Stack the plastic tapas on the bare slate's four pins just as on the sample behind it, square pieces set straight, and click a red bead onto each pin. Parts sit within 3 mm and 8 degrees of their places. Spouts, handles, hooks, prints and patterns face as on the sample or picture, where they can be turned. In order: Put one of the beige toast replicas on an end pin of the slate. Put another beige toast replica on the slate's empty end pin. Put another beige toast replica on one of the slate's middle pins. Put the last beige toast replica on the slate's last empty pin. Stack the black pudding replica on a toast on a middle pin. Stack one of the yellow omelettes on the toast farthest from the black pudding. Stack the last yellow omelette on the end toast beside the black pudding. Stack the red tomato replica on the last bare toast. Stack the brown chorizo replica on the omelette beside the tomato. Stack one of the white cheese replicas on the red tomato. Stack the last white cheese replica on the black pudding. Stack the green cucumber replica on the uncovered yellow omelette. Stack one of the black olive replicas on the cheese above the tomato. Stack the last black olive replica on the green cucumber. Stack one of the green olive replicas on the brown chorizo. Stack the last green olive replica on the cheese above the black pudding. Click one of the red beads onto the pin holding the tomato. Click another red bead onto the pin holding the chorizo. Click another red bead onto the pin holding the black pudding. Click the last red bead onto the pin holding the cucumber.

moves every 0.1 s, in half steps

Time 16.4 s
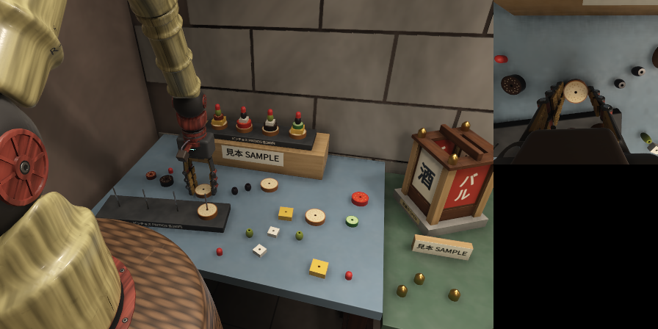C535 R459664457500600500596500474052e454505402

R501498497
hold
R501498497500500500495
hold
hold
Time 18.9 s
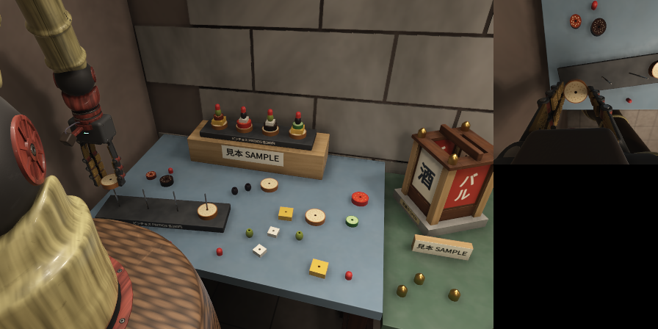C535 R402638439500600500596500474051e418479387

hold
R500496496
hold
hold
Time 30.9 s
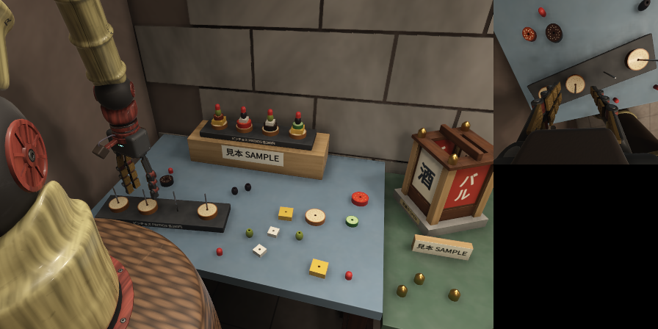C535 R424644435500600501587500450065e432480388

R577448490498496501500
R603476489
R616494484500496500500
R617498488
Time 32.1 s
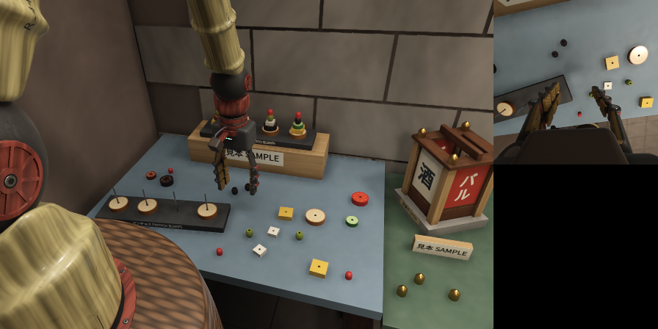C535 R490641429499600500591501458071e474478383

R615516487
R614520485501496497500
R612522486501496497500
R610524487501496497500
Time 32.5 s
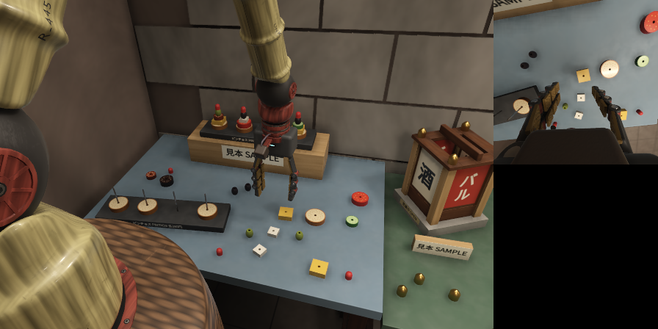C535 R513645427499600500592501460071e489485380

R602526487499496498500
R592530489499496498500
R574532492
R553532493501498497500
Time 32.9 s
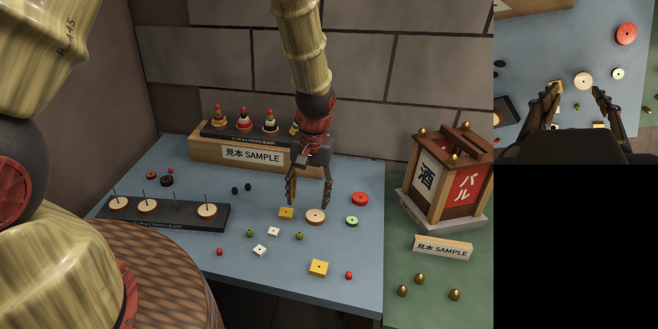C535 R533652425499600500593501462071e501494379

R528526496501498497500
R509518496
R500508500
R497500499
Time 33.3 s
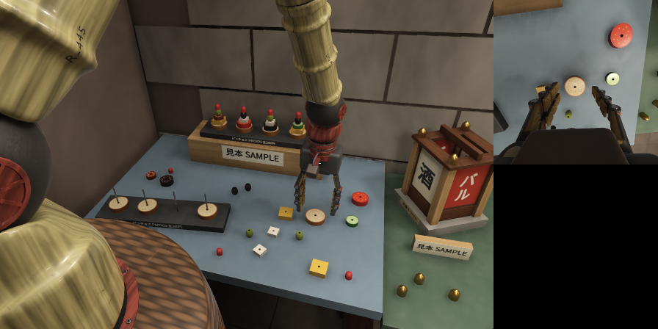C535 R537657424500600500593500463071e504498379

hold
hold
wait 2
R496498500
hold
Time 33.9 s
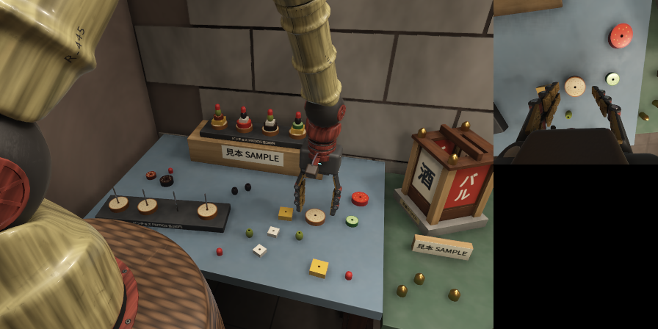C535 R537657424500600500593500463071e504498379

R496496500
hold
hold
hold
R499508498
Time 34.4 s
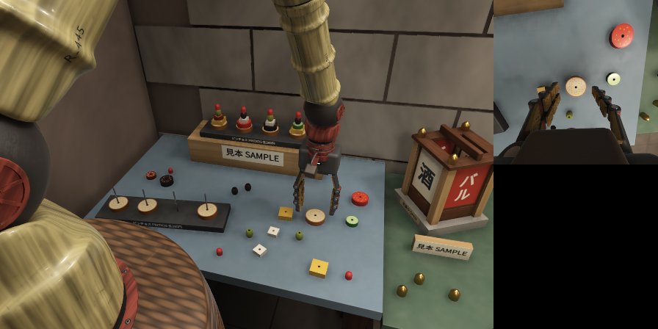C535 R536657424500600500593500463071e503498379

R499518498
R499528498
R500526500500498500477
R497522497
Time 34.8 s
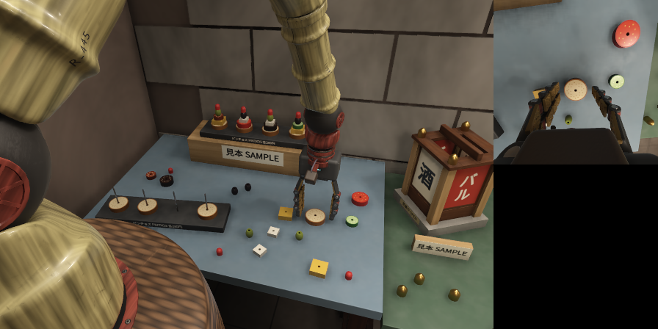C535 R537662425500600500593500464071e504503380

R497514499
hold
hold
hold
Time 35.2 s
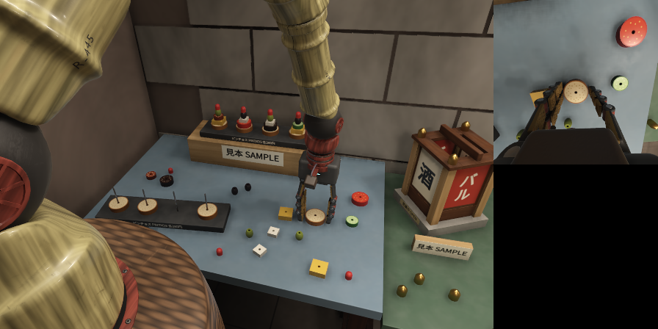C535 R536665425500600500593500464054e505505381

hold
hold
hold
R499484498500500500495
R495468498
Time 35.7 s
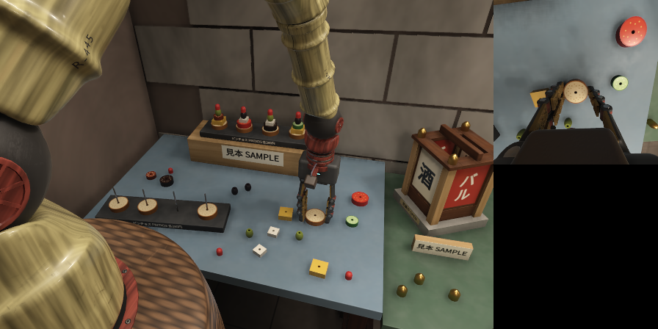C535 R536664424500600500593500464051e504504381

R477446500
R452434503
R423436505
R402448507
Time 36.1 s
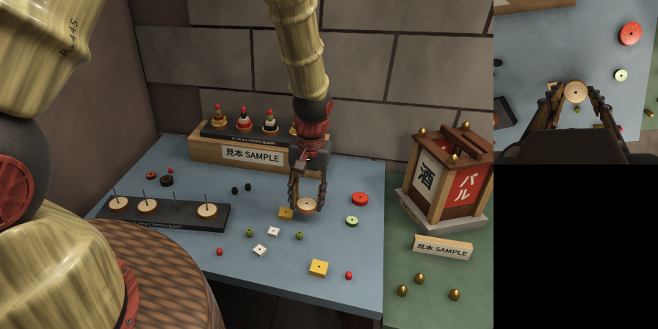C535 R528652425500600500593500464051e498493380

R390458509
R388464510
R388468510
R388470508
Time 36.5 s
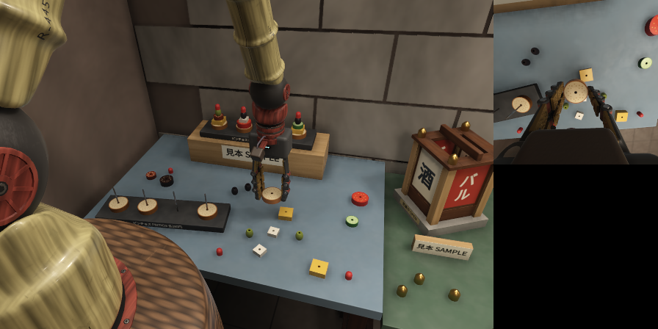C535 R505645427501600500593499464051e484483382

R387472506
R387472506
R388474508
R388478508
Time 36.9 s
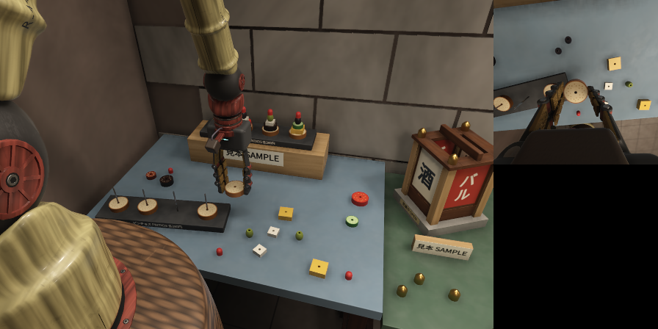C535 R482640429501600500593499464051e468477383

R388482508
R388482508
R392484508
R400490507
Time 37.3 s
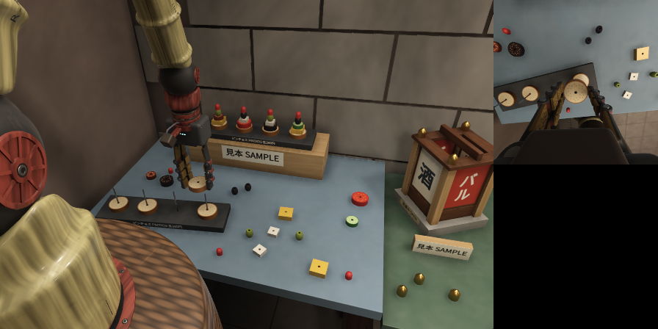C535 R462637430501600500593499464051e454474383

R419496505
R437500502
R460506502
R479508501
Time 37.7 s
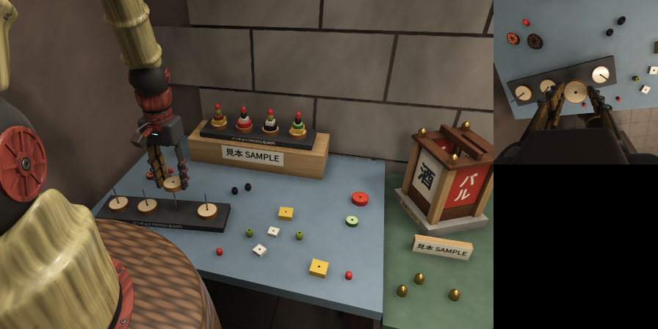C535 R445637432501600500593499464051e445474384

R493504498
hold
hold
hold
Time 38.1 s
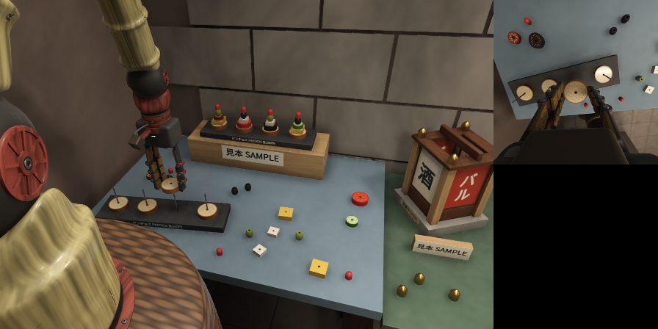C535 R444638432500600500593500464051e444475385

hold
hold
R504498499
hold
R503496497
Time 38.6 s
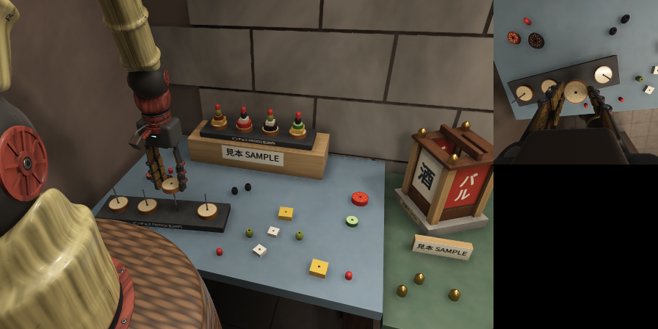C535 R444639432500600500593500464051e445475385

hold
hold
R501502497
R501510497
R501514497
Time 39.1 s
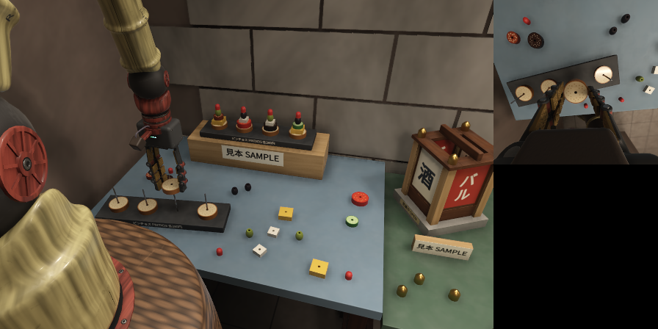C535 R444640432500600500593500464051e445476385

R501516497
R501524497
R500536496
R501548497
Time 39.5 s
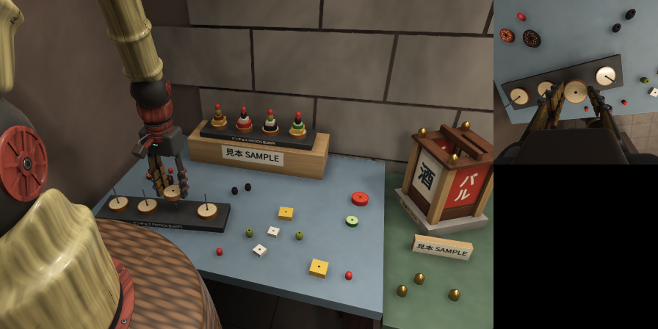C535 R444646432500600499593500464051e445481388

R500554500
R500552496
R501542497
R501528497
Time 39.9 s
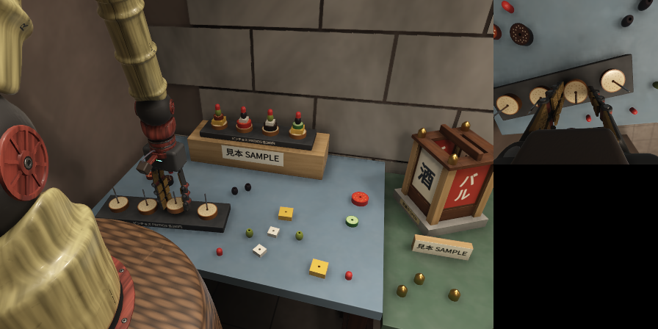C535 R444657432500600499593500464051e445490392

R501516497503500501514
Re498506522
R501500497
R501498497
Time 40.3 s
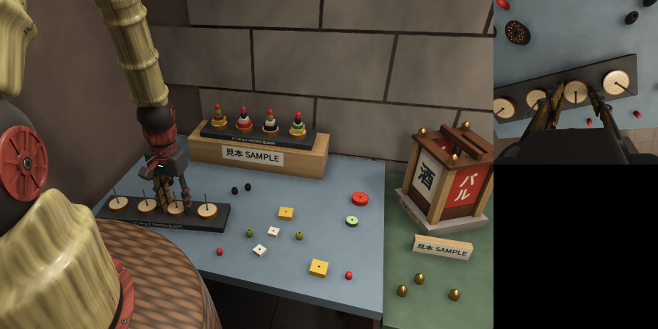C535 R444659432500600500593500464051e445491394

hold
hold
hold
hold
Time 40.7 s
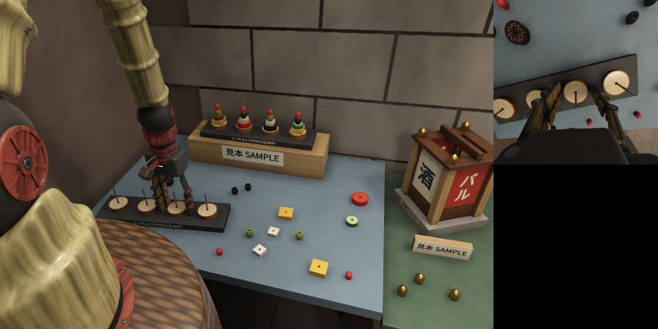C535 R444659432500600500593500464065e445492394

Re496504512
hold
hold
hold
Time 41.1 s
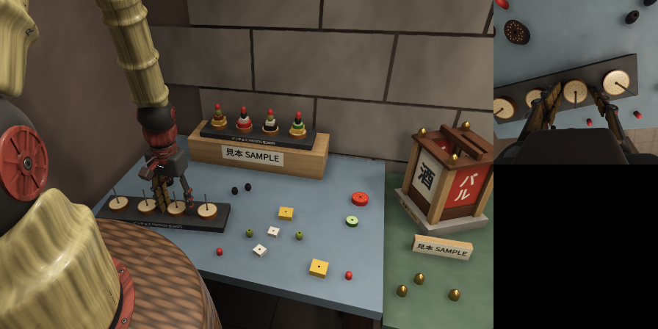C535 R444659432500600500593500464065e445491395

R501482497
R501464497
R501434497
R499414498
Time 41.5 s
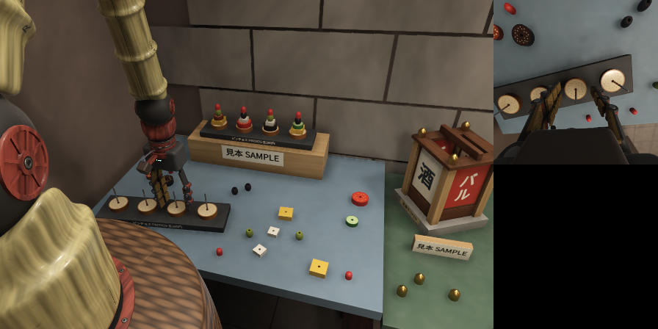C535 R444653432500600501593501464065e445486392

R494408517500502500500
R484422538497502499491
R473460570497502499500
R464500592498502501500
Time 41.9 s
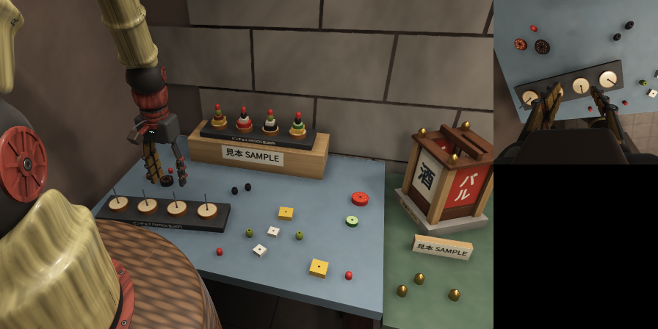C535 R441638439500600500593500463065e442477389

R461530602500504500500
R462538599503504501500
R466542587
R470544575503502501500
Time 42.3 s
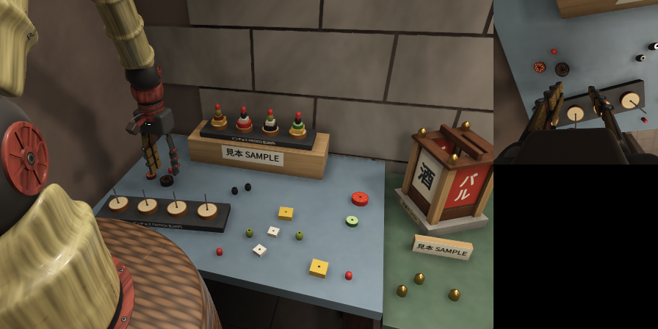C535 R433646460500600499592499461056e438491398

R477544558503502501500
R484540542503502501500
R491530522503502501500
R497520510
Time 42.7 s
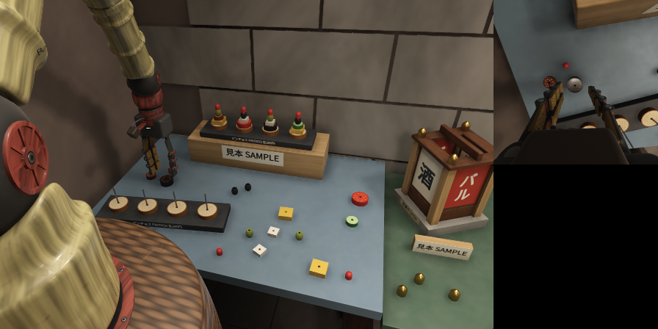C535 R429655470500600499592499460056e436504404

R500508500
hold
hold
R501506497
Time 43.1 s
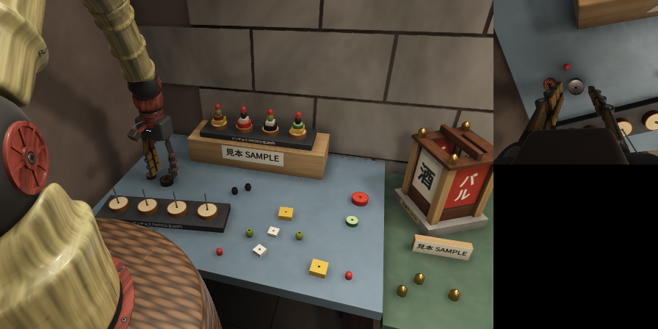C535 R429657471500600500591500460056e435505404

R501518497
R501526497
R501526497502502499480
R501520497
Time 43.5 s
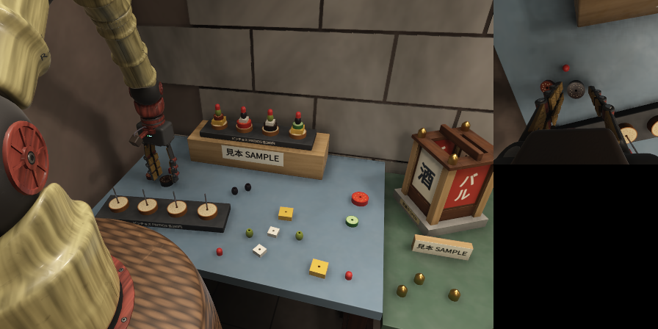C535 R429662471500600500591500459056e435509405

R500514496
R501504497
hold
R501496497
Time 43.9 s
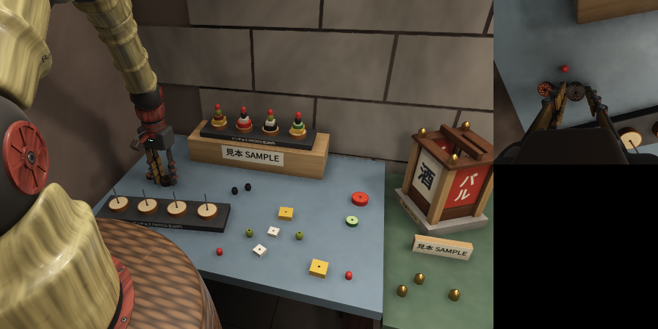C535 R429664471500600500591500459040e435511405

hold
hold
R501496497500500500496
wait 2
R501482497
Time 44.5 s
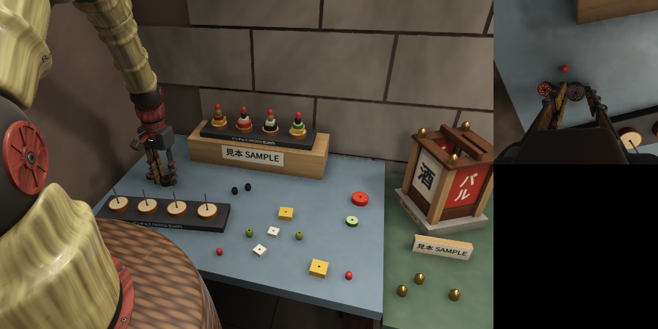C535 R429664471500600500591500459040e435511406

R502466495
R506442483
R514426463
R524420438
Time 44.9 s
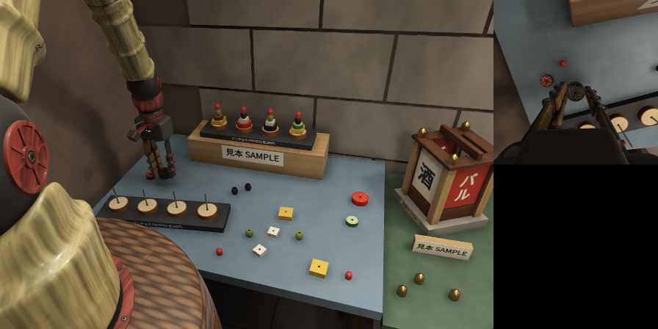C535 R431653466500600501591500459040e436501402

R531428418
R536438408
R537446405
R537456405
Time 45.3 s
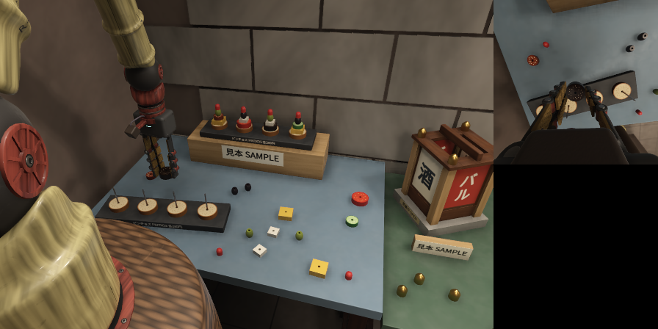C535 R438640448500600501591501459040e440483393

R535464410
R529476423
R524488438
R517500460
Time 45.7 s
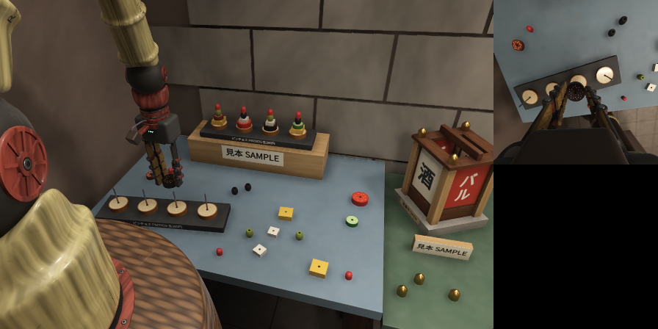C535 R444637433500600501591500459040e444474386

R509508478
hold
hold
R501496497
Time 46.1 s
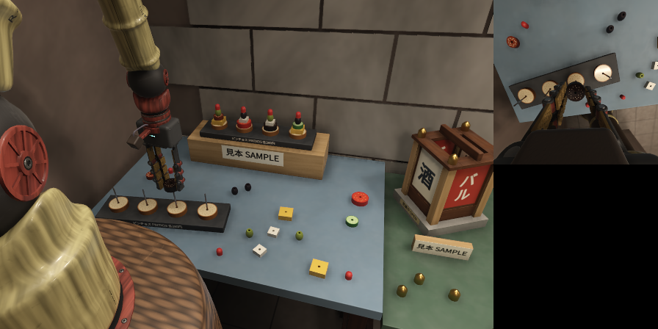C535 R444638432500600500591500459040e444474386

hold
hold
hold
R502502499
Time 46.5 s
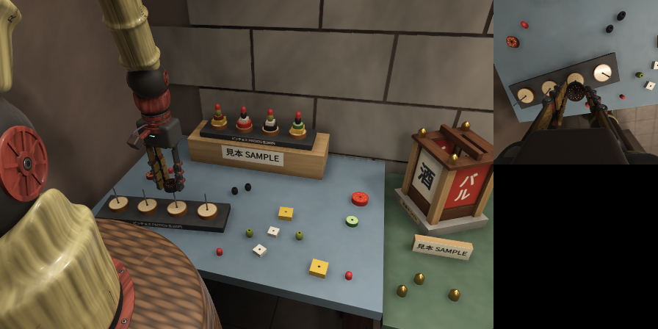C535 R444638432500600500591500459040e444474386

R502508499
R501514497
R501520497
R501534497
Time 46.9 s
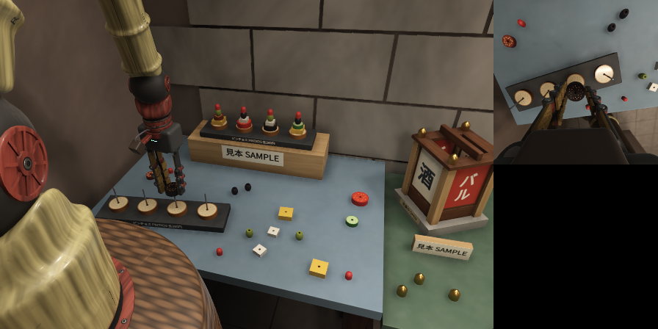C535 R444642432500600500591500459040e445477387

R501546497
R500552496
R501548497
R501536497
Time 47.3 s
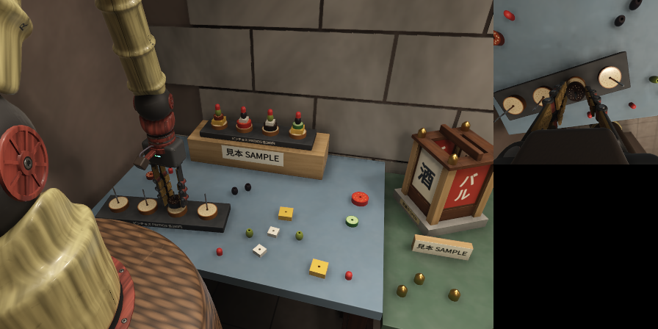C535 R444653432500600500591500459040e445486392

R501522497501500502514
R501508497
hold
hold
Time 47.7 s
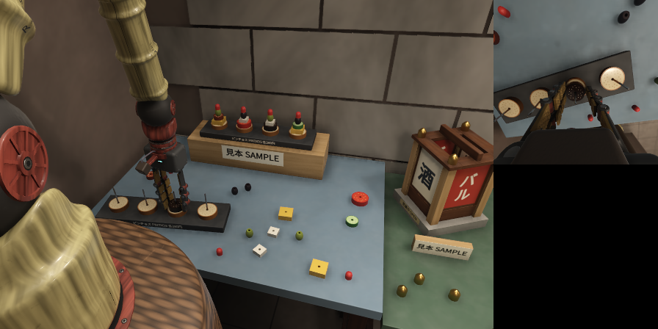C535 R444656432499600500591500459048e445489393

hold
hold
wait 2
R501482497
R501464497
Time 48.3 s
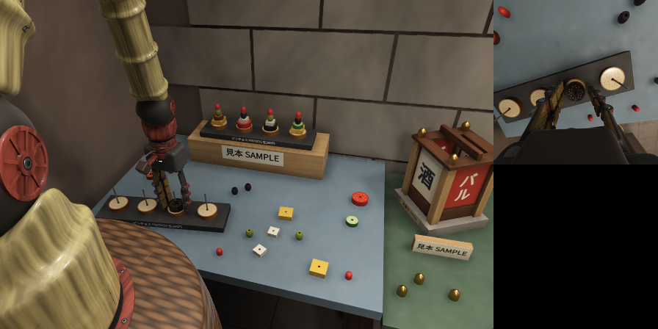C535 R444655432499600500591500459054e445488393

R499432498
R507414495
R539420496500498500500
R576446493499496498500
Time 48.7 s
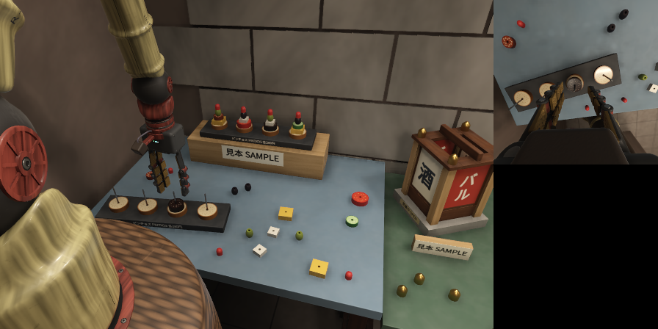C535 R447640432500600501591501459054e447476387

R606476492499494498500
R618496494500492500500
R619508492500492500500
R619514492499492498500
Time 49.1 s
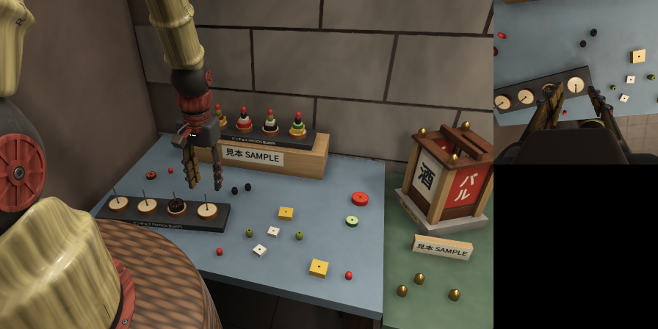C535 R470639431499600501593501464054e461475384

R616518491499492498500
R616522491499492498500
R616524491501492497500
R614530491501492497500
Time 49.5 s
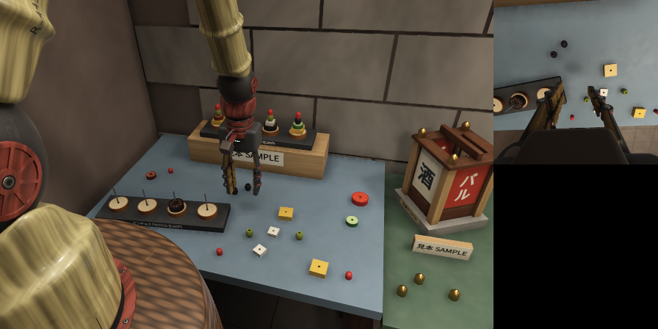C535 R493643430499600500595501469054e477481384

R608534492499492498500
R597538491499492498500
R576540493501492497500
R554538495501494497500
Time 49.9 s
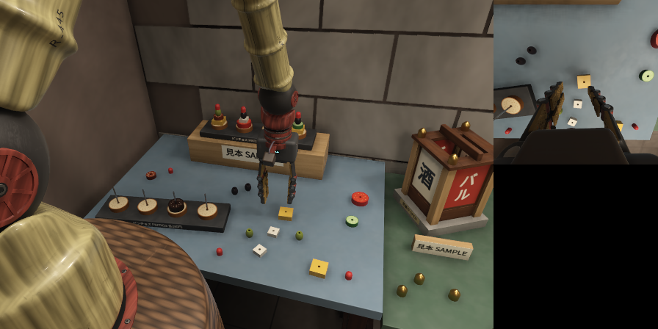C535 R513652429499600500597501475054e490490384

R529528498501496497500
R513520500
R503510497499498498500
hold
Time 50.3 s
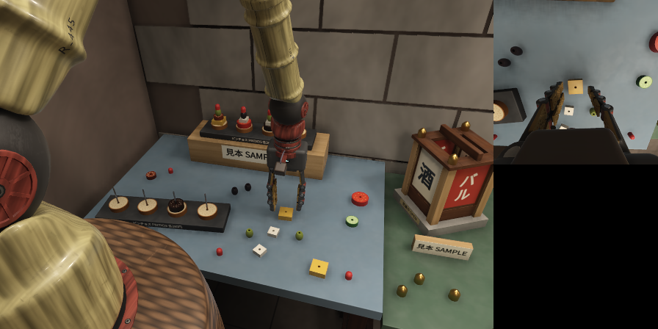C535 R518657428500600500597500477054e493495385

hold
R497496499502500499500
hold
hold
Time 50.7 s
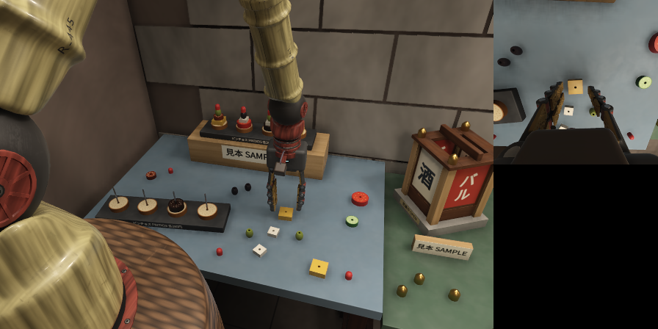C535 R518657428500600500597500477054e493495384

hold
hold
R499508498
R499518498
R499526498
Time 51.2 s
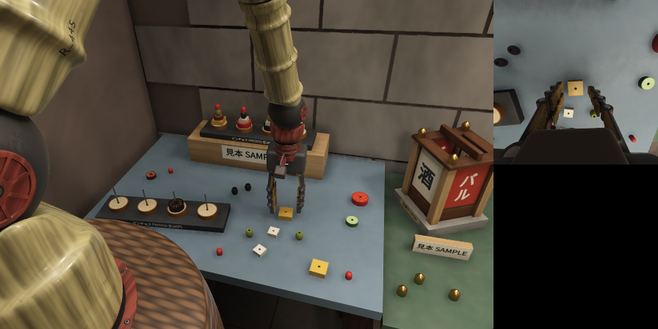C535 R518660428500600500597500477054e493497385

R500526500500500500477
R499522498
R499514498
R499504498
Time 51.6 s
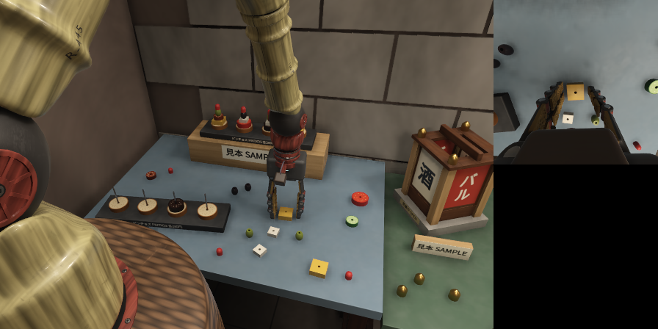C535 R518664429500600500597500477053e494501386

hold
Re508508510
hold
hold
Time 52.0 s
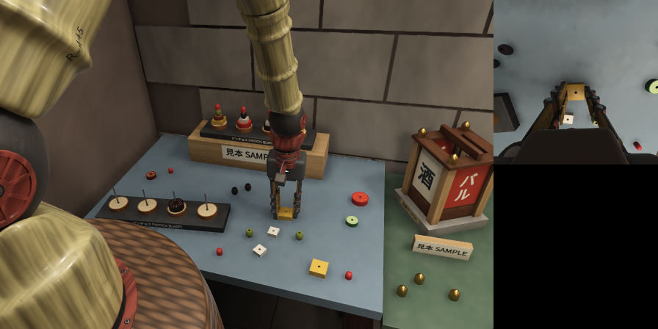C535 R518664429500600500597500477036e494501387

hold
R499484498500500500494
R497466497
R483440500
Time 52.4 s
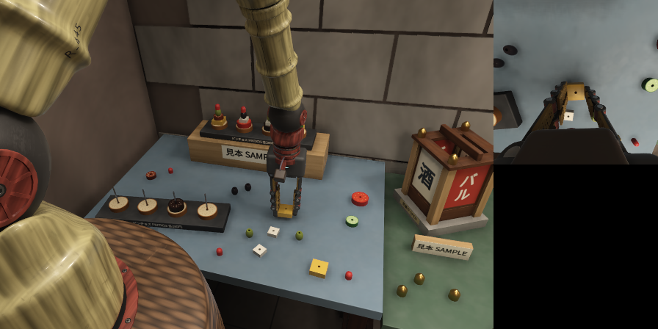C535 R517660428500600500597500477035e494498386

R464424501
R436424505
R408438506498498501500
R392452508
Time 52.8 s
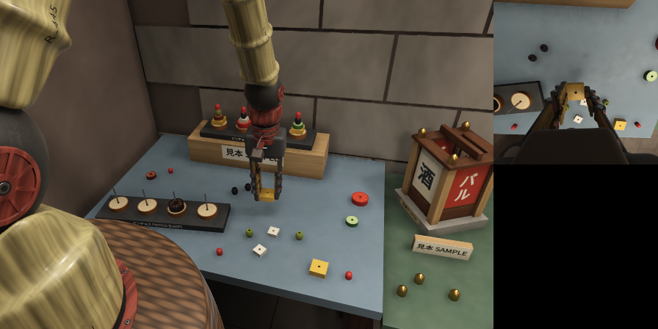C535 R503646430501600500598499478035e484485384

R388460510501498502500
R388466510501498502500
R388470508
R388472508499498503500
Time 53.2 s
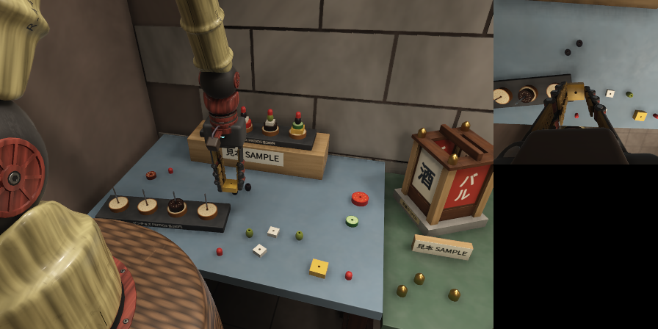C535 R479640432501600500598499479035e469478385

R386476509
R386478509501498502500
R386482509501498502500
R386484509
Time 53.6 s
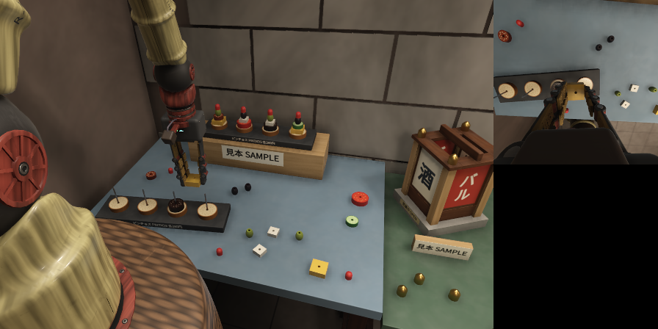C535 R456636434501600500598499480035e453474385

R384486509
R384486509501498502500
R384488509
R386492509
